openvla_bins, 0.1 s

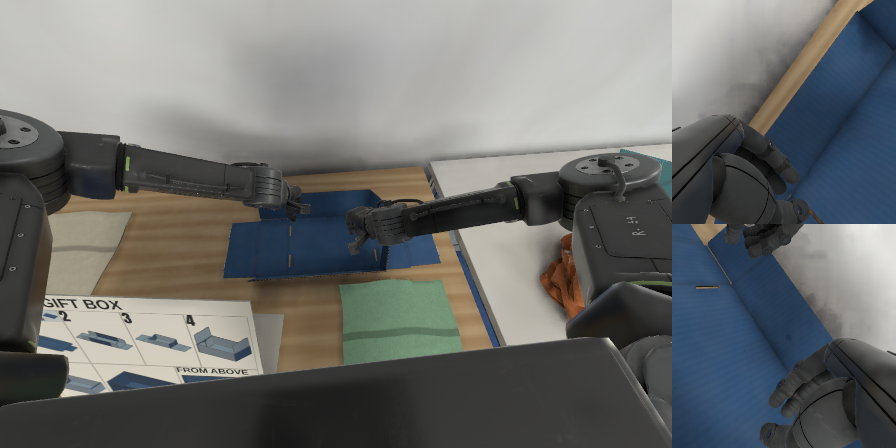R 52 27 670, 0 54 84, -45 -75 48, 13, tips 13 27 104, 18 52 105, 4 52 105, -11 53 103, -23 54 92. L -106 -26 661, -2 63 78, -20 76 -62, 13, tips 13 -26 105, 18 -52 105, 3 -52 105, -10 -53 102, -24 -54 92. Base. Head -6 57. Camera 648, 0 -54 -84

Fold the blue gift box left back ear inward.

126 133 132 128 128 128 40 128 128 128 128 128 128 128 128 128 128 128 128 128 128 128 119 122 128 122 124 124 43 128 128 128 128 128 128 128 128 128 128 128 128 128 128 128 128 128 128 128 128
